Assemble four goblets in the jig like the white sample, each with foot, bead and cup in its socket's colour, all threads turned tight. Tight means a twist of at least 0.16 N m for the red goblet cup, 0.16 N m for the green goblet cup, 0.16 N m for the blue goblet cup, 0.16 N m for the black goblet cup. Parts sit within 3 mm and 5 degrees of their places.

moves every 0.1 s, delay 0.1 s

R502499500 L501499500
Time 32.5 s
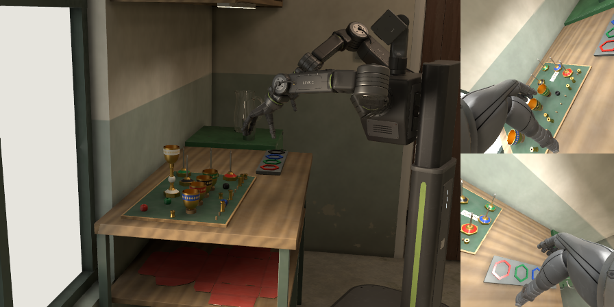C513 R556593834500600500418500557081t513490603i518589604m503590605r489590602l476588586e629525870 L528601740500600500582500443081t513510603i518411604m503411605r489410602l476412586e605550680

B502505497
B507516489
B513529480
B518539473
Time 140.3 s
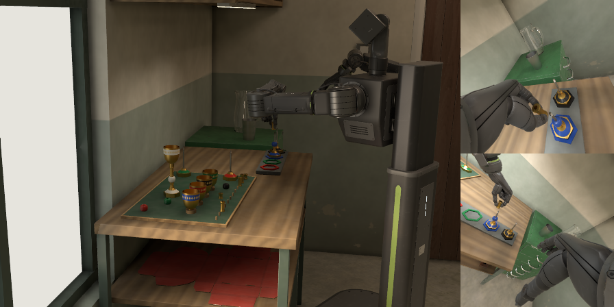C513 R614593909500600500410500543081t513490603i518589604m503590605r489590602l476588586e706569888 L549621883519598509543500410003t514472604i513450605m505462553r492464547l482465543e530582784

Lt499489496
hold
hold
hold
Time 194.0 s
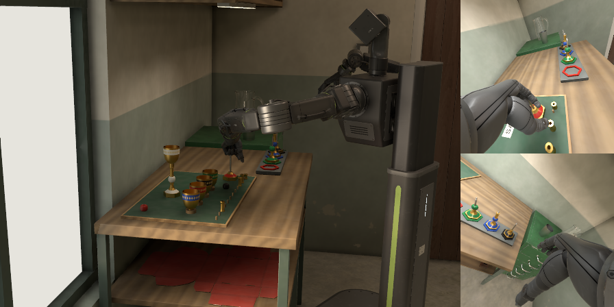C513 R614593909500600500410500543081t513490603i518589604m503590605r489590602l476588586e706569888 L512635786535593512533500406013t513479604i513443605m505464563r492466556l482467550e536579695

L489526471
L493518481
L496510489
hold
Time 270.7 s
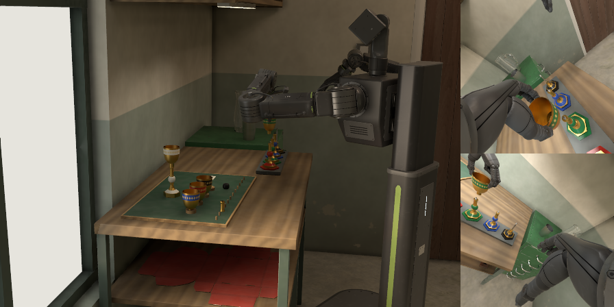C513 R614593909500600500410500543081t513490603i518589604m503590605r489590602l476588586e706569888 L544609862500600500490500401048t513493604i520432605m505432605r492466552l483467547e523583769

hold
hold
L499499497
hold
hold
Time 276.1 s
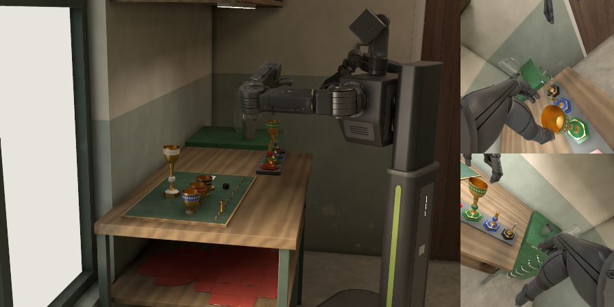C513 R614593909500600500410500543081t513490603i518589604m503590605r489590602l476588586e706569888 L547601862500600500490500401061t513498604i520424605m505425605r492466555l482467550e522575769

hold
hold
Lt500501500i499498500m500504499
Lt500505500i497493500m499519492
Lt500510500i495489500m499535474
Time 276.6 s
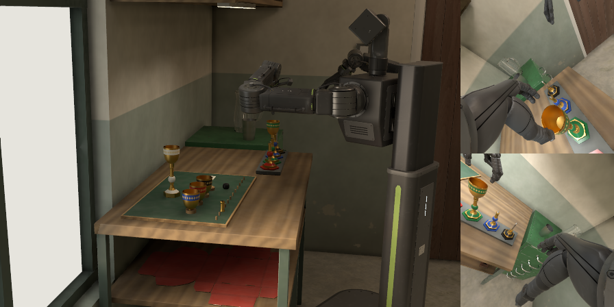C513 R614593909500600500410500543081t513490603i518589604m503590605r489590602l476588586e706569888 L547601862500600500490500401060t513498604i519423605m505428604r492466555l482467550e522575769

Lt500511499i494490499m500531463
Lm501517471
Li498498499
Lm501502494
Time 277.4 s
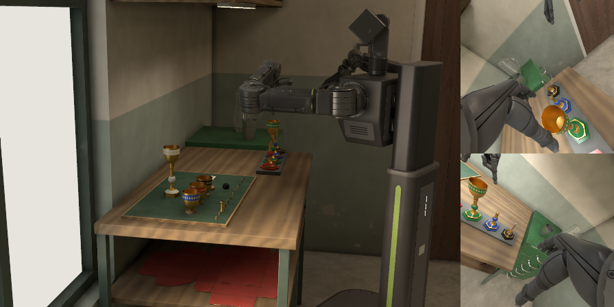C513 R614593909500600500410500543081t513490603i518589604m503590605r489590602l476588586e706569888 L547601862500600500490500401057t513509604i513415605m505463563r492466555l482467550e522575769

L484507469500497498500t500489500
L477510457500495496500t500492499i500505498
L472515447500493495500t500493499i500506499
L469519442500492495500t500489500
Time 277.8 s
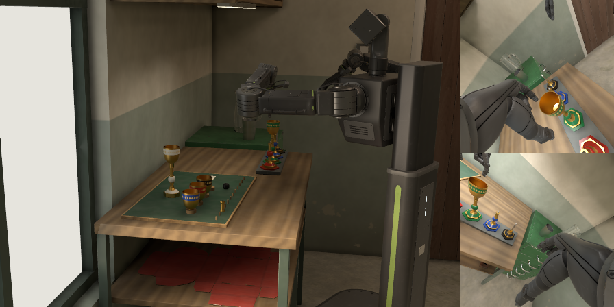C513 R614593909500600500410500543081t513490603i518589604m503590605r489590602l476588586e706569888 L542603852502600500493500400038t513496604i513427605m505463563r492466555l482467550e520577761

L468524439499492494500t500490500i500506500
L467527439499492494500t500497500i500505500
L467528439499492494500t500498500e507507433
L467529439500492494500t500498500i500503500
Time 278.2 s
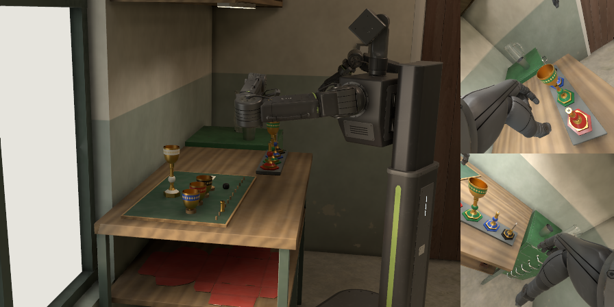C513 R614593909500600500410500543081t513490603i518589604m503590605r489590602l476588586e706569888 L532611834508600501502501400026t513487605i513435605m505463563r492466555l482467550e519582740

L468529439500492494500t501488498i501512498m500500498r500500498l500500499
L468529439500492494500t500499500i500501500m500500499r499500500l500501500
L468529439500492494500
L468529439500492494500i499494501m500500501r500500501l500500501
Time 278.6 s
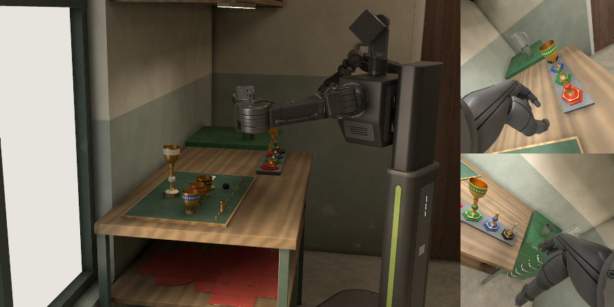C513 R614593909500600500410500543081t513490603i518589604m503590605r489590602l476588586e706569888 L522620815515599502511501401018t513482604i513440605m505463562r492466555l482467550e523583719

L468529439500492494500
L468529439500492495500
L467529439501491495500
L468529440501491495500
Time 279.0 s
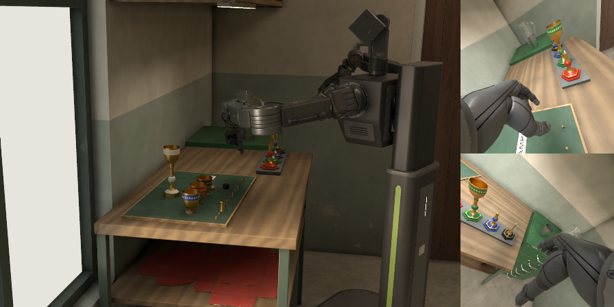C513 R614593909500600500410500543081t513490603i518589604m503590605r489590602l476588586e706569888 L511629796521598504519500402023t513485605i513436605m505463562r492466555l482467550e530582703

L469530441501492495500
L470531444501493495500
L473531450501494496500
L477529457500495497500
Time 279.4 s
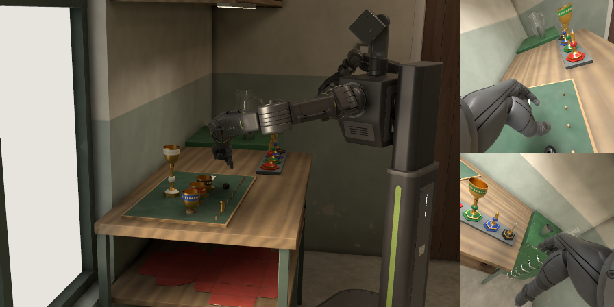C513 R614593909500600500410500543081t513490603i518589604m503590605r489590602l476588586e706569888 L501639778526596508528501404023t513485605i513436605m505463562r492466555l482467550e537579694

L483524467
L488518475
L493511485
hold
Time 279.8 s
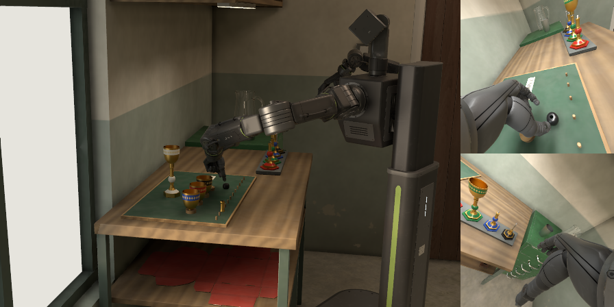C513 R614593909500600500410500543081t513490603i518589604m503590605r489590602l476588586e706569888 L496647768528596509531500405023t513485605i513436605m505463562r492466555l482467550e538579693

hold
hold
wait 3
L501499501
hold
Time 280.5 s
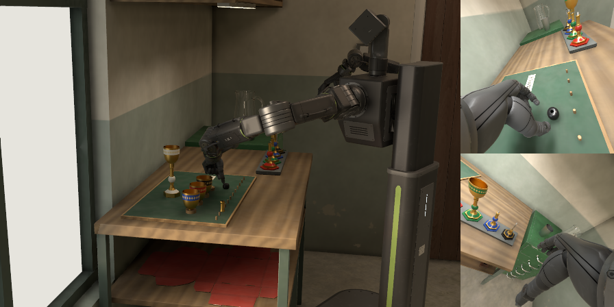C513 R614593909500600500410500543081t513490603i518589604m503590605r489590602l476588586e706569888 L495648767528596509531500405023t513485605i513436605m505463562r492466555l482467550e538579693

hold
L501499500
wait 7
L508505501
L513511503
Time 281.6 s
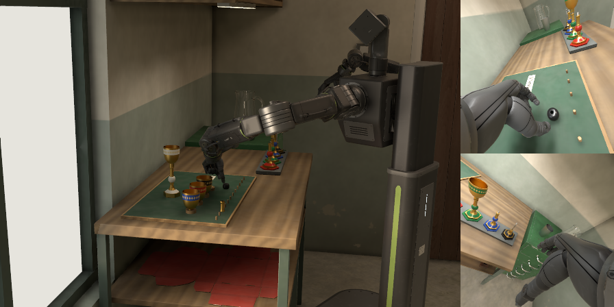C513 R614593909500600500410500543081t513490603i518589604m503590605r489590602l476588586e706569888 L495647767528596509531500405023t513485605i513436605m505463562r492466555l482467550e538579693

L515515503
L512516503t500498500i500502500
L507513501t500495500i500504500l500500499
L504510501t500498500i500502500
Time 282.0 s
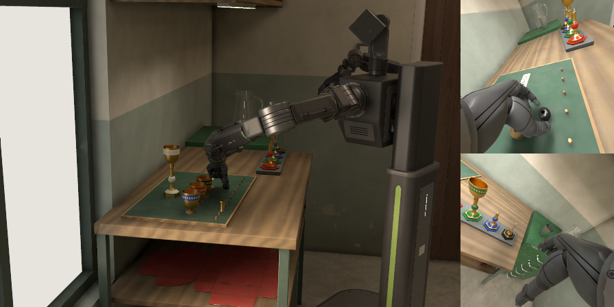C513 R614593909500600500410500543081t513490603i518589604m503590605r489590602l476588586e706569888 L499652768528596509531500405022t513484605i513437605m505463562r492466555l482467550e538580692

hold
hold
hold
Lt500497500i500502500
Lt500495500i500505500
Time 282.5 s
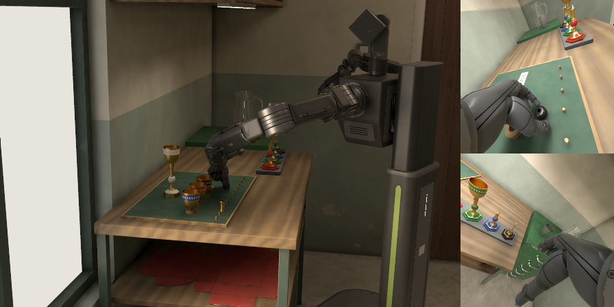C513 R614593909500600500410500543081t513490603i518589604m503590605r489590602l476588586e706569888 L499654768528596509531500405019t513483605i513439605m505463562r492466555l482467550e538580693

hold
Lt500495500i500505500
Lt500495500i500505500
Lt500501500i500503500
Lt500495498i500505498
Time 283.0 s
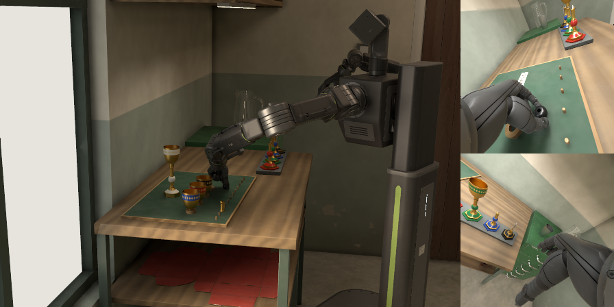C513 R614593909500600500410500543081t513490603i518589604m503590605r489590602l476588586e706569888 L499654768528596509531500405012t513478605i513444606m505463562r492466555l482467550e538580693

Lt501489497i502510497m500500497r500500498l501500498
Lt501484495i502514495
Li502513496r500500497
Lm500500497l500500498
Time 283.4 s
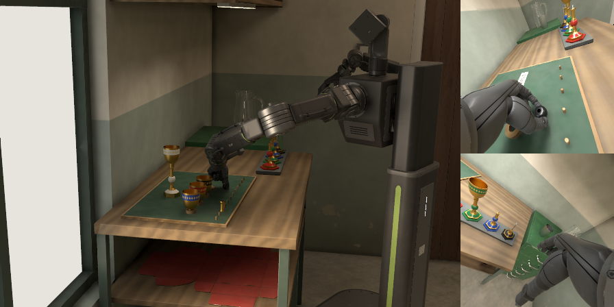C513 R614593909500600500410500543081t513490603i518589604m503590605r489590602l476588586e706569888 L499654768528596509531500405010t513476604i513445605m505463560r492466554l482467548e538580693

Li502514496r500500498
Lm500500497r500500498l500500498
hold
Lt502486496m500500498r500500498l501499498
L500494500
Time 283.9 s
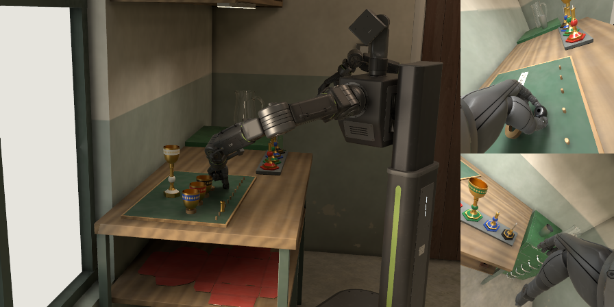C513 R614593909500600500410500543081t513490603i518589604m503590605r489590602l476588586e706569888 L499654768528596509531500405010t512476604i513445605m505463556r492466551l482467546e538580693

L500486500m500500498r500500498l500499498
L499475507
L498467517500499500500
L496463531500498500500m500499498r500499499l500499499
